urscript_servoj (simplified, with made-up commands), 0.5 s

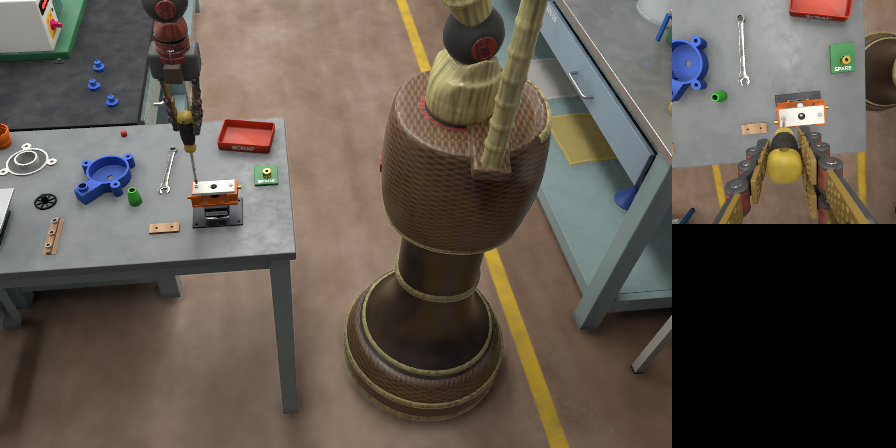R joints -18 22 17 88 -1 52 -79, 622 191 1131, 2 -1 -100, -99 -14 -2, 31. Torso joints 338. Base. Camera 232 1213 1974, 5 -67 -74, -100 -9 2
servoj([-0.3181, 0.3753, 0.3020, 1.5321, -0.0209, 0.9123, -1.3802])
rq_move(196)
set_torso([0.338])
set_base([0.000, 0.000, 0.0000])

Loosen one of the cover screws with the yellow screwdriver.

servoj([-0.3173, 0.3678, 0.3118, 1.5275, -0.0024, 0.9256, -0.1514])
rq_move(254)
set_base([0.000, 0.000, 0.0001])
